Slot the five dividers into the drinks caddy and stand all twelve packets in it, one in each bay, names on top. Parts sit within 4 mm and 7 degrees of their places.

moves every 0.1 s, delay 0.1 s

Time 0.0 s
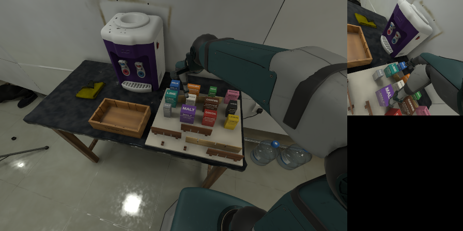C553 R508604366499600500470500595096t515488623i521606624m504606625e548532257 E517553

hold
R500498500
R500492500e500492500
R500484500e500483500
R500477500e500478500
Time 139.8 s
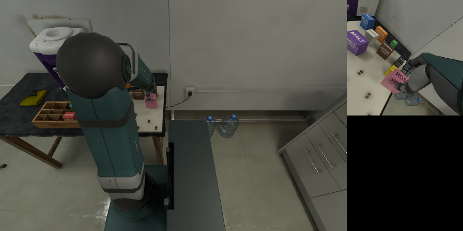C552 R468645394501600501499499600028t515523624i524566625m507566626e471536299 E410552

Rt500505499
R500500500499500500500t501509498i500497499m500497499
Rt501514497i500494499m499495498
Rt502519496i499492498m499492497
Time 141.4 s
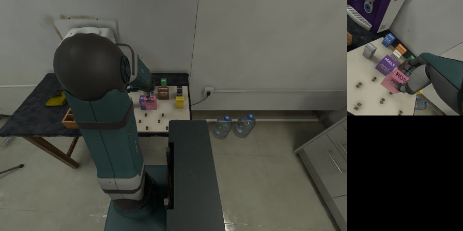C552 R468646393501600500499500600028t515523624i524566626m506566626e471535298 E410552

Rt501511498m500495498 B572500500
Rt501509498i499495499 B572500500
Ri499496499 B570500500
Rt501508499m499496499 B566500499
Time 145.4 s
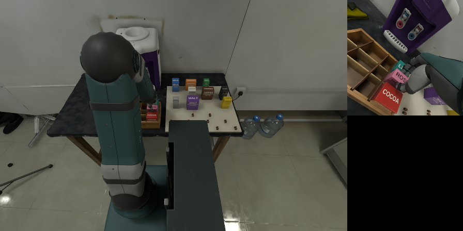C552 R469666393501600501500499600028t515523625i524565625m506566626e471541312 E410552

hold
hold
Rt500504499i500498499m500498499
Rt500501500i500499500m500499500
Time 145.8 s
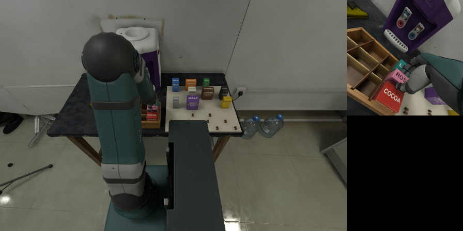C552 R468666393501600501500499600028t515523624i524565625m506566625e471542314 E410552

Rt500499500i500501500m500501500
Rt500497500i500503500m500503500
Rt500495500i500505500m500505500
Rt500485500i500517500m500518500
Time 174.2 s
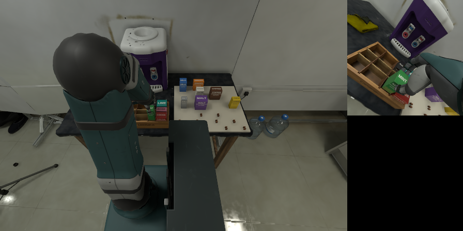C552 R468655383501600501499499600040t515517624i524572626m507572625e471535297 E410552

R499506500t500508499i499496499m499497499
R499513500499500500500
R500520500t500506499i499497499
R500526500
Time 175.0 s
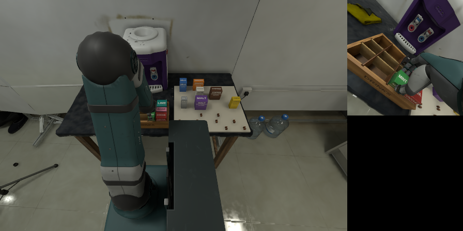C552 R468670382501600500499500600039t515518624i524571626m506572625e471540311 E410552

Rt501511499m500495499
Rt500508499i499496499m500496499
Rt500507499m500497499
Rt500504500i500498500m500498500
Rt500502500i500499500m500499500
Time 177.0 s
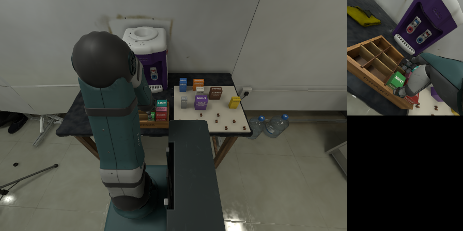C552 R468665383501600500499500600059t515510625i524584626m506584626e471538306 E410552

R498488539
R498496544
R498500547
R498501545
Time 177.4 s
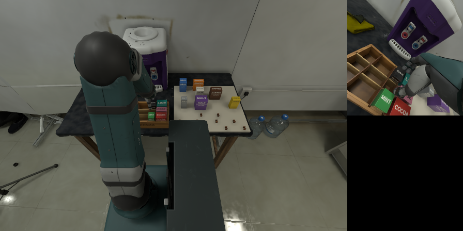C552 R467659401500600500499500600059t515510625i524584626m506584626e471542314 E410552

R498501538
R499500529
R500500516
R500499505
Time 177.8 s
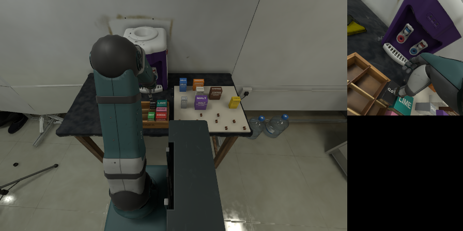C552 R466659415500600500499500600059t515510625i524584626m506584626e471547322 E410552

hold
hold
B499500500
B491500500
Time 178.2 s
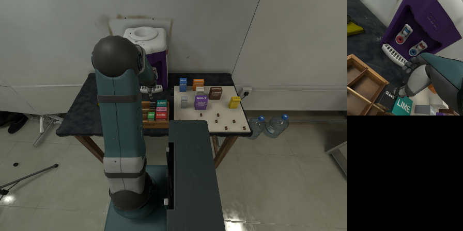C552 R466659416500600500499500600059t515510625i524584626m506584626e471547322 E410552

R500500500500501501500 B478500500
B464500500
B452500500
B444500500
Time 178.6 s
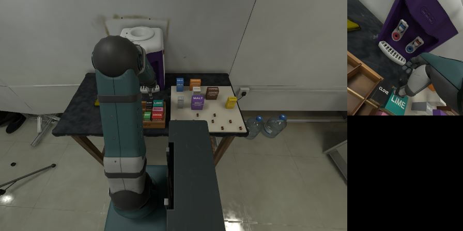C552 R467659416500600500500500600059t515510625i524584626m506584626e471547322 E410552

B439500500
B439500500
B443500500
B451500500
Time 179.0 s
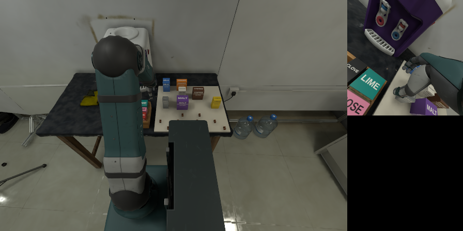C552 R466659416499600500500500600059t515510625i524584626m506584626e470547322 E410552

B462500500
B476500500
hold
hold
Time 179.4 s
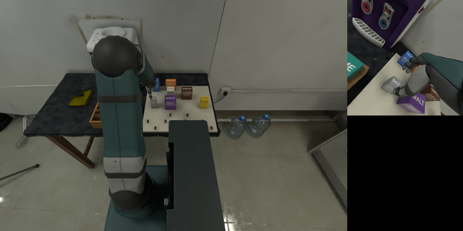C552 R466659416499600500500500600059t515510625i524584626m506584626e470547322 E410552

R499502500i500499500m500499500 B500500500
R500511501500499500500t500511500i500488500m500488500
R500521501500499499500
R499526501500499499500t500511500i500488500m500488500
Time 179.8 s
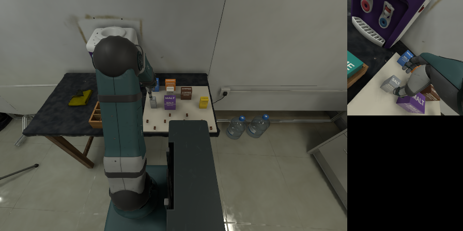C552 R466662416500600500499500600048t515515625i524578626m506578626e470549325 E410552

R499525500t500510500
R501516500500500500500t500504500i500495500m500495500
Rt500504500
Rt501508498i499494499m500495499
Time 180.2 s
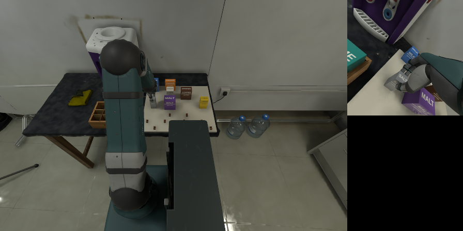C552 R466671416500600500499500600030t515524625i524569626m506569626e470552329 E410552

Rt502517495i499491498m500492497
Rt502518495m500492497
R499498500t501512497i499493498m500494498
R499487500t500509498i499495498m500495498
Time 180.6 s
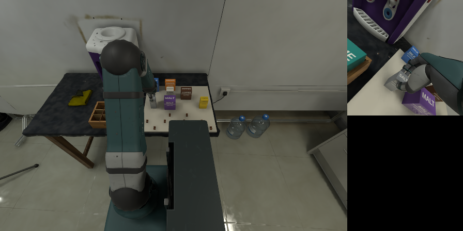C552 R466671416500600500499500600026t515526624i524567626m506567625e471552329 E410552

R500473500t500507498m500496498
R500461499t500506498i499497499m500497498
R500455498t501508498i500496499
R501456489t501513497i499494499m499495499
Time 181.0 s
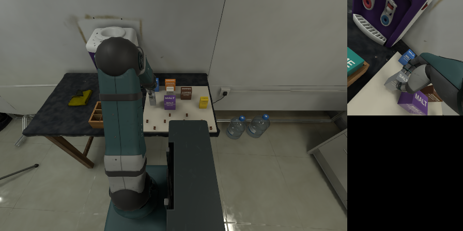C552 R466658416500600500499500600028t515525624i524567625m507567625e471546320 E410552

R501462478t502520494i499490498m499491497
R502477465t502524493i498488497m499489496
R502491457t502523493m500489496
R502499459499501500500t502520494i499489497m500490497
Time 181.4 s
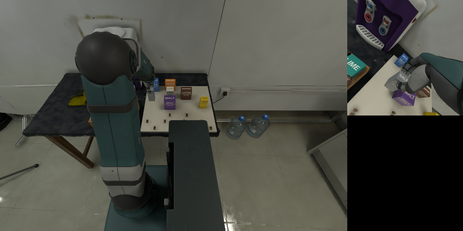C552 R467645405501600501499499600026t515527624i524567625m506567625e471538304 E410552

R502501467t502518495i499490497m500491497
R501502481t501516496i499491498m500492498
Rt501514497i499492498m500493498
R500501500t501512497i499493498
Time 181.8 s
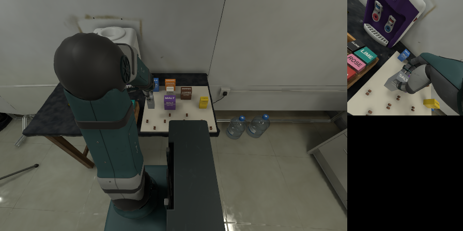C552 R467645393500600500500500600026t515526624i524567625m507567625e471535298 E410552

Rt501510498i499494499m499495498
Rt501508498i499496499m499496498 B501500500
Rt501507499m500496499 B508500500
Rt501507499i500496499m500497499 B520500500
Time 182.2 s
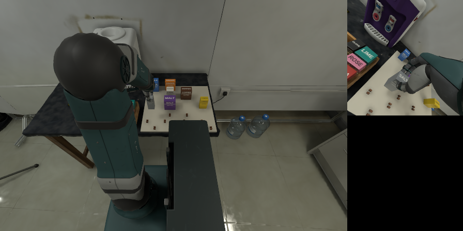C552 R467645393500600500499500600027t515525624i524567626m506567625e471535298 E410552

Rt501509498m500496499 B535500500
Rt501510498 B547500500
Rt501509498 B556500500
Rt501508498 B561500500
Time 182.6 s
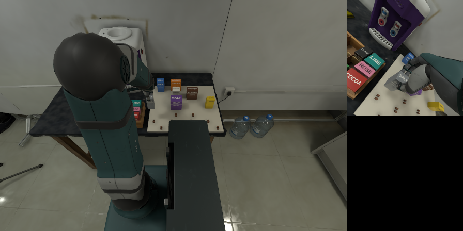C552 R467645393500600500499500600027t515525624i524567625m506567625e471535298 E410552

Rm500497499 B561500500
B557500500
Rt501510498m500496499 B549500500
Rt501511498i499495499m500495499 B538500500
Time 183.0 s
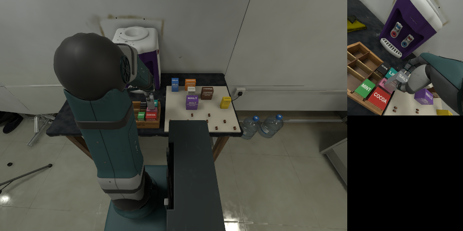C552 R467646393500600500500500600027t515525624i524567625m506567625e469535298 E410552

Rt501512497m500494498 B524500500
Ri499494499
Rt501510498i499495499m499495498
Rt500509498
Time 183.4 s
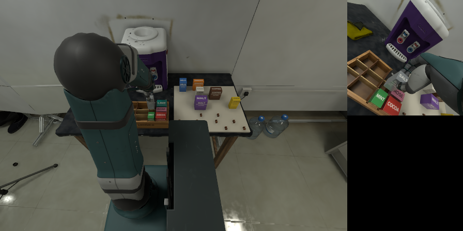C552 R468646393501600500500500600027t515526624i524567626m507567625e472535298 E410552

Rt500508499m500496499
Rt500507499i500496499
Rm500497499
Rt501506499i500497499
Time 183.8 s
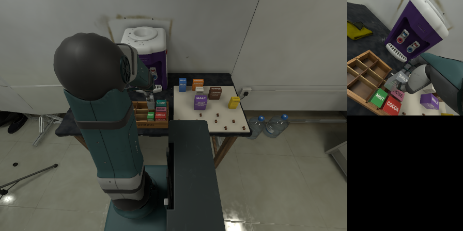C552 R467646393500600500500500600028t515525625i524567626m507567626e471535298 E410552

Rt501505499i500498499m500498499
Rt500504499
hold
Rt500508499i499497500m500497499
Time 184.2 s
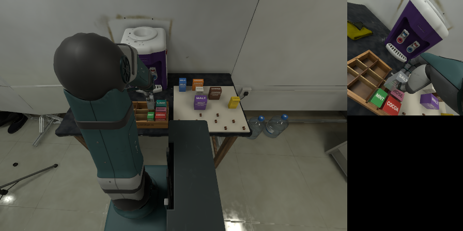C552 R467646393500600500499500600028t515524625i524567625m506567625e471535298 E410552

R500506500t501512497i499495499m499495498
R500516500t501515497i499493499m499494498
R500522500500501501500t501512497i499494498
R499523500t501510498m500495499
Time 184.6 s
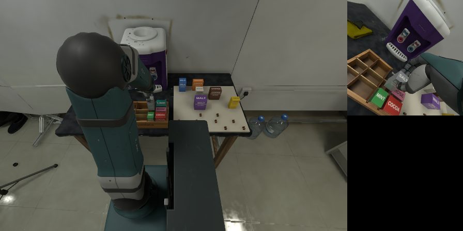C552 R467650394500600500500500600027t515526624i524567626m506567625e471537302 E410552

R500517499501500500500t501508499i499495499m500496499
R500508499t501507499
Ri500496499
R500500500t501506498i500497499m500497499
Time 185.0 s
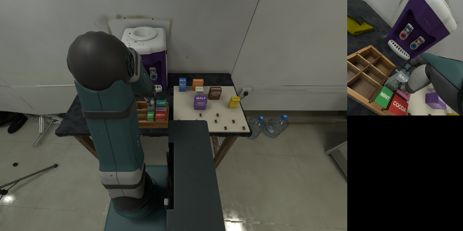C552 R467656393500600500500500600027t515525625i524567626m506567625e471538305 E410552

Rt500504499i500498499m500498499
R500502501t500503499m500499499
R499504501t500506499m500498499
R499509501t501510498i499496499m500496499
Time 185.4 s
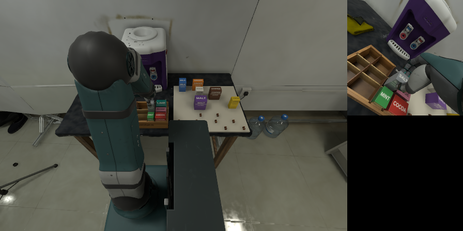C552 R467656394500600500500500600028t515524624i524567625m506567625e471538306 E410552

R499513500t501516496i499493499m500493498
R500519500t501518495i499491498m500492497
R500524499t501517496
R500519500t501514497i499492498
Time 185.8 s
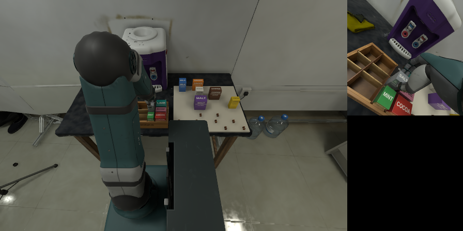C552 R467663394500600500500500600026t515526624i524567625m506567625e471541312 E410552

R500509500t501513497i499493498m499493498
Rt501511498i499494499m499494499
Rt501509498i499495499m500495499
Rt501508499i500496499m500496499
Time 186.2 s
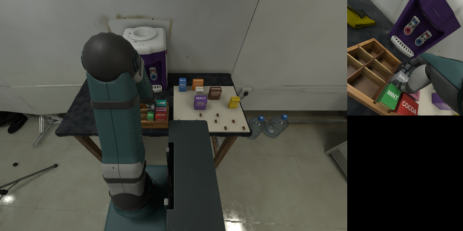C552 R467667394500600500500500600027t514525624i524566626m506567626e471542314 E410552

Rt500504499i500498499m500498499
Rt500501500i500501500m499500500
Rt500498500i500502500m500502500
Rt500496500i500504500m500504500
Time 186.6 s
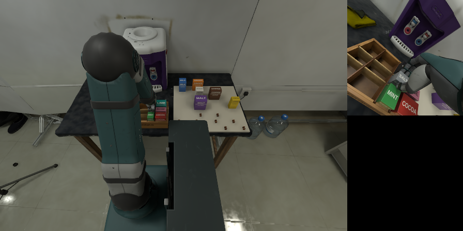C552 R467667394500600500500500600028t514524625i524567625m506567626e471542314 E410552

Rt500489500i500512500m500512500
Rt501477499i500523500m500523499
Rt501477500i500524500m500524500
hold
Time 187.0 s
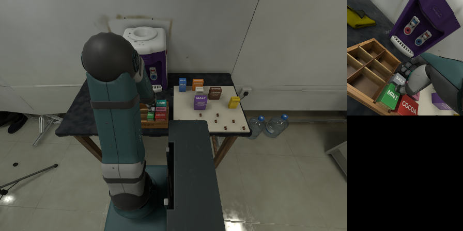C552 R467667394500600500500500600062t515508625i524585626m506585626e471542314 E410552

Rt500494500
hold
hold
hold
R500493500
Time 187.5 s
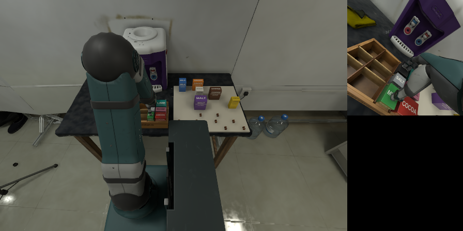C552 R467667394500600500500500600083t515498625i524596626m506596626e471542314 E410552

R500481500
R499476508
R499478521
R498487534499500500500
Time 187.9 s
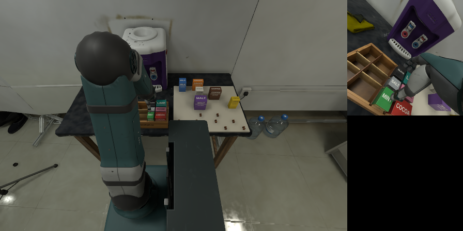C552 R467659396500600501500499600083t515498625i524596626m506596626e471540310 E410552

R497499542499499500500
R497505540
R498506534
R499504521
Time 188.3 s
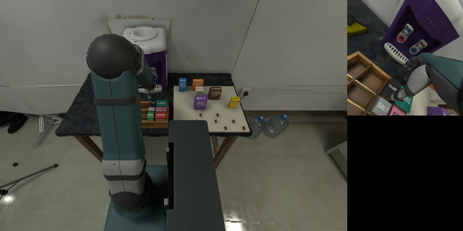C552 R466659414500600499499501600084t515498625i524596626m506596626e471546321 E410552

R500501509
hold
hold
hold
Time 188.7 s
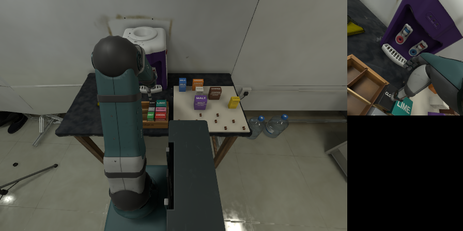C552 R465659416500600500499500600084t515498625i524596626m506596626e470547322 E410552

B497500500
B488500500
B476500500
R502500500 B465500500
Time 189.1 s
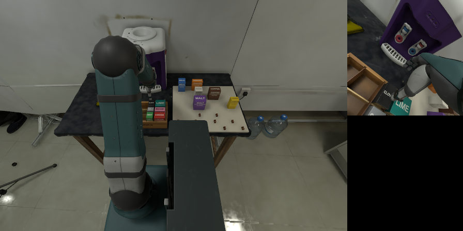C552 R466659416500600500499500600084t515498625i524596626m506596626e470547322 E410552

B455500500
B446500500
B439500500
B435500500
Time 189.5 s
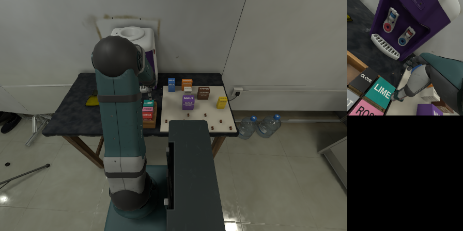C552 R466659416500600500499500600084t515498625i524596626m506596626e471547322 E410552

B433500500
B433500500
B435500500
B440500500
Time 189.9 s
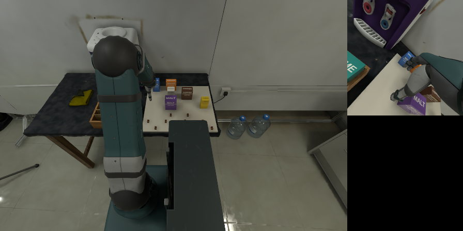C552 R465659416500600500499500600084t515498625i524596626m506596626e470547322 E410552

B446500500
B455500500
B465500500
B477500500
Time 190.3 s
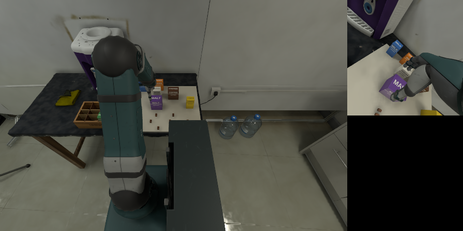C552 R465659416499600500499500600084t515498625i524596626m506596626e470547322 E410552

B488500500
hold
hold
hold
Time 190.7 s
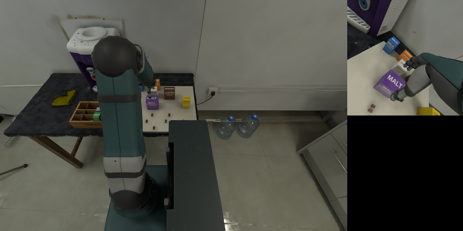C552 R465659416500600500499500600084t515498625i524596626m506596626e470547322 E410552

hold
hold
hold
R500511500t500507500i500492500m500493500
R500522500t500511500i500489500m500489500
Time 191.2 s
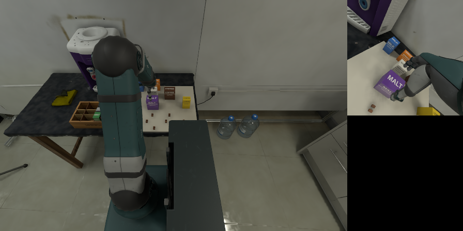C552 R466660416500600500499500600083t515498625i524596626m506596626e470548323 E410552

R500527500t500511500i500489500m500489500
R500525500t500510500i500490500m500489500
R500515499t500503500i500495500m500495500
Rt500502500i500496500m500495500
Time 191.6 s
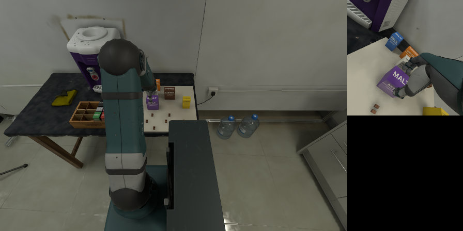C552 R466670416500600500499500600056t515511625i524582626m506582626e470552329 E410552

R500500500t500503500
hold
Rt500506500i499496500m500496499
R500498500t501521497i499489499m500489497
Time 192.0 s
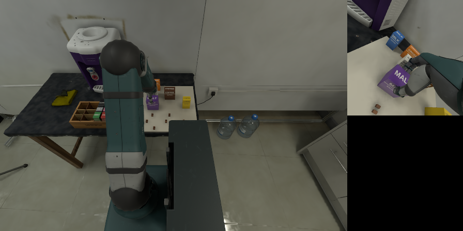C552 R466670416500600500499500600053t515512625i524579626m506579626e470552329 E410552

R500488500t503535492i498483497m500483495
R500475500t502530493i499485497m500485496
R500463500t502525495m500486497
R500457499t501517497i499490498m500490498
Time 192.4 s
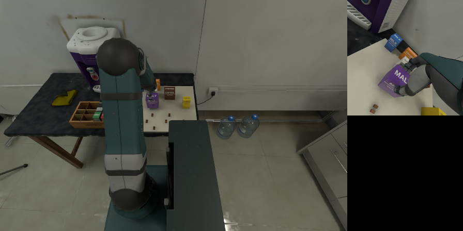C552 R466661416500600500499500600049t515514625i524578625m506578625e470548323 E410552

R501456492t500513498i499493499m500492498
R502461484t500510499i499495500m500494499
R502475477t500508499i500496500m500496499
R502490475t500506500i500497500m500497500
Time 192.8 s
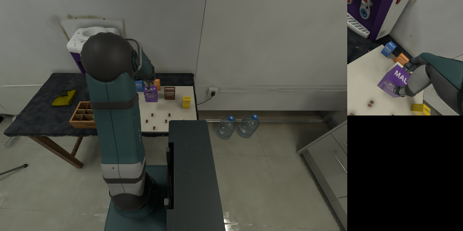C552 R466647412500600500499500600051t515512624i524578626m506577625e471542314 E410552

R501497484t500505500
Rt500505500i500498500m500497500
Rt500504500
R500501500m500498499
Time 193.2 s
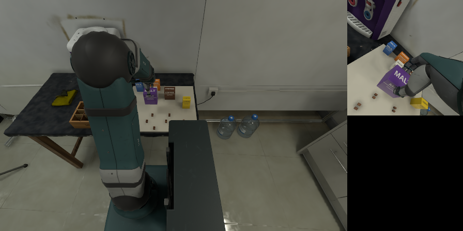C552 R466645406500600500499500600052t515511625i524578626m506578626e471539307 E410552

hold
R500500500500500500500 B505500500
Rt501509499i500497499m500496499 B514500500
Rt501511499i500496499 B525500500
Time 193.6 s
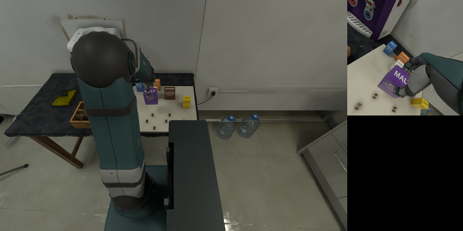C552 R466645406500600500499500600052t515511625i524578626m507578625e470539307 E410552

Rm500495499 B536500500
Rt501509499 B545500500
Rt501508500 B553500500
Rt500507500i499497500m499496500 B559500500
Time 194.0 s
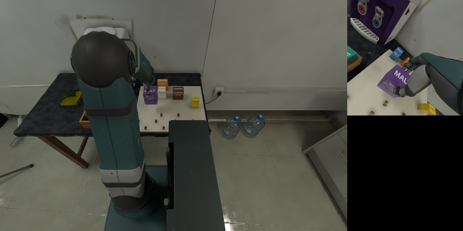C552 R466646406500600500499500600051t516512624i525578625m507578625e471539308 E410552

Rt500506500 B564500501
B567500501
Rm500497499 B569500500
B569500500
